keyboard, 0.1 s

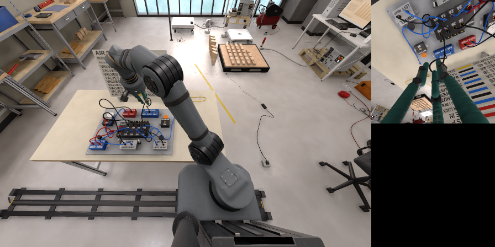R -237 541 507, 1 97 23, -95 8 -31, 24. Base. Head 0 57. Camera 841, 0 84 54, 100 0 0

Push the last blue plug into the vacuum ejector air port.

> d12 r1 w11 k1 e9 j3
